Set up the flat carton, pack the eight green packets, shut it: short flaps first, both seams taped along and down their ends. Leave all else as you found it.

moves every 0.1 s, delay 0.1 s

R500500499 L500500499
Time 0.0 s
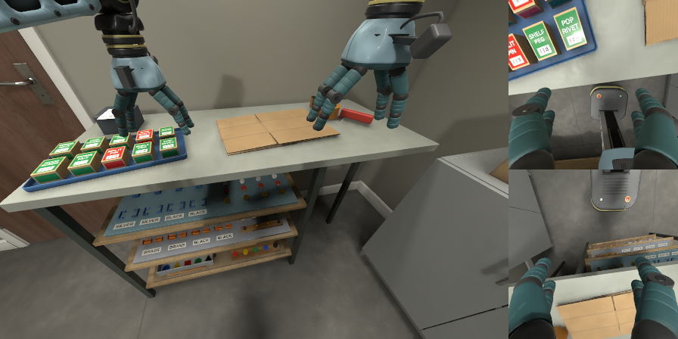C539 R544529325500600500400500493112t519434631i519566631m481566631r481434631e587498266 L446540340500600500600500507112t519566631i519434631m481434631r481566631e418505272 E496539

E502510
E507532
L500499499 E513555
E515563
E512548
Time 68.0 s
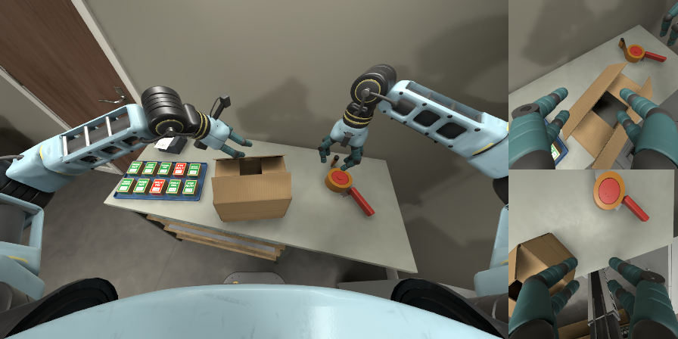C555 R566603333502599490577492437042t519471631i519529632m481529631r481471631e614553280 L486589340547577544569500427059t519539631i519464631m481463631r481536631e393564284 E500555

R524529502500541494500
R520534500501541493500
R517537500502541493500
R516538500502541494500
R518537502502541494500
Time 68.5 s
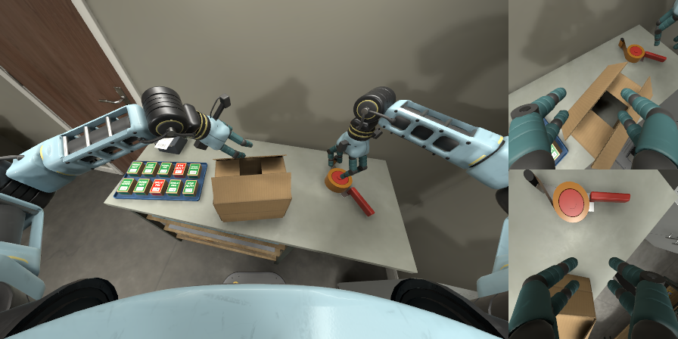C555 R575617334504599488527488404042t519471631i519529632m481529631r481471631e615557277 L486589340547577544569500427075t519546631i519455631m481455632r481545631e393564284 E500555

R521535502502541494500
R526533503501541494500
R530530503501541494500
R535528503501541494500
R538526502500541493500
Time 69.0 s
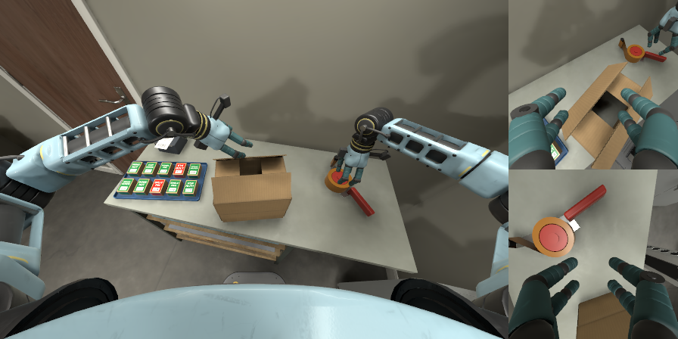C555 R584630336505599487472489405042t519471631i519529632m481529631r481471631e615560276 L486589340547577544569500427075t519546631i519455631m481455632r481546631e393564283 E500555

R542524501500541493500
R544523499500540492500
R546523496500540492500
R545521494500539492500
R543519492500537492500
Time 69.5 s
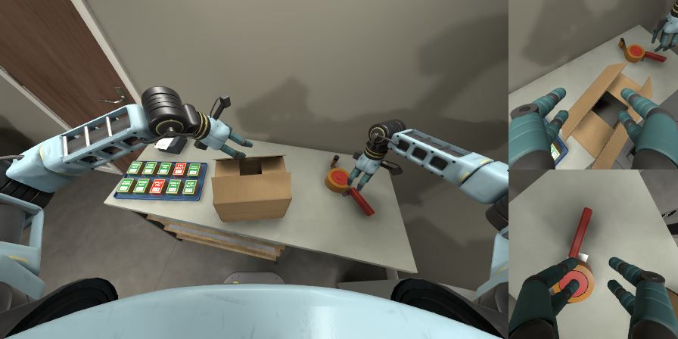C555 R603641336506598483422494437042t519471631i519529632m481529631r481471631e616563274 L486589340547577544569500427075t519546631i519455631m481455632r481546631e393564283 E500555

R534514494500528493500
R520508495500517495500
hold
hold
hold
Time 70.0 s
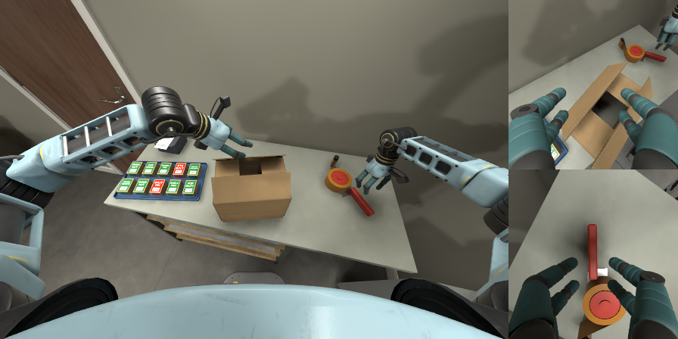C555 R614646334507598480406500465042t519471631i519529632m481529631r481471631e616565273 L486589340546577544569500427075t519546631i519455631m481455632r481546631e393564283 E500555

R499499499
hold
hold
hold
R498499500
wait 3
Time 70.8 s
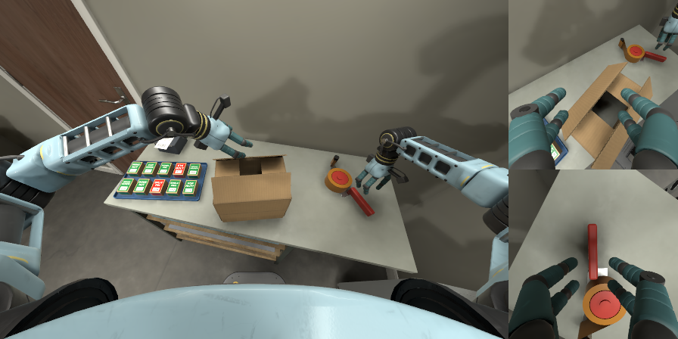C555 R614646335508598480406500465042t519471631i519529632m481529631r481471631e616565273 L486589340546577544569500427075t519546631i519455631m481455632r481546631e393564284 E500555

hold
R499517499e494504507
R499535499500499501500
R500545500
R500546500
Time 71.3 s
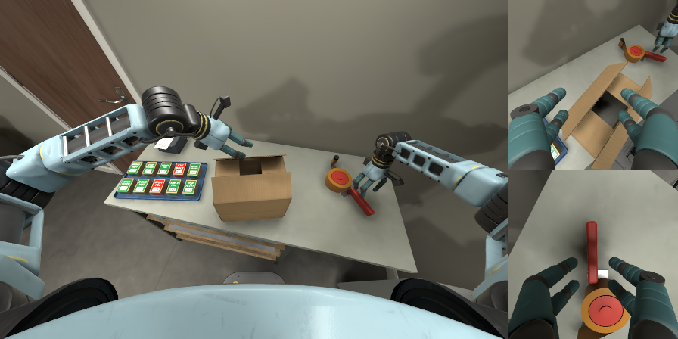C555 R614655335507598480407499464042t519471631i519529632m481529631r481471631e613568276 L486589340546577544569500427075t519546631i519455631m481455632r481546631e393564284 E500555

R499542499
R499537498
R499524498
R499512498
hold
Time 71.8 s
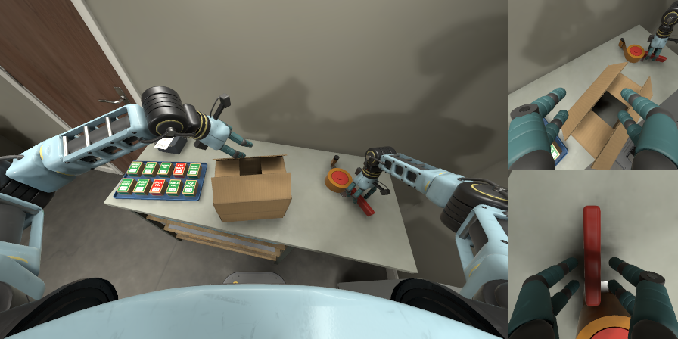C555 R614669335507598480407499464042t519471631i519529632m481529631r481471631e607575280 L486589340546577544569500427075t519546631i519455631m481455632r481546631e393564283 E500555

hold
hold
Rt500505500i500494500m500495500r500505500
hold
Rt500505500m500495500r500505500
Rt500505500i500494500m500495500r500505500
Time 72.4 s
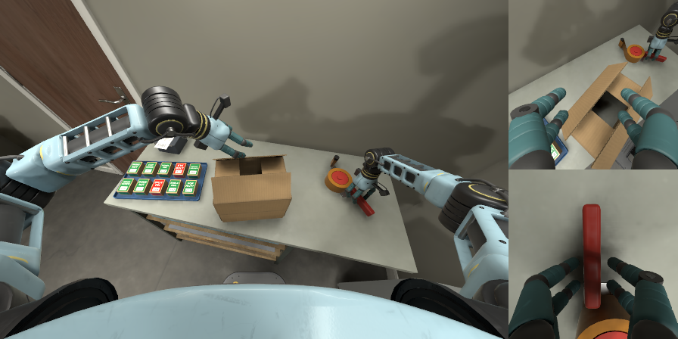C555 R613669335507598480407499464035t519475631i519526632m481526631r481474631e607575280 L486589340546577544569500427075t519546631i519455631m481455632r481546631e393564283 E500555

Rt500505500i500494500m500495500r500505500
Rt500505500i500494500m500495500r500505500
Rt500505500i500494500m500495500r500505500
Rt500505500i500494500m500495500r500505500
Rt499500500i500494500m500495500r500505500
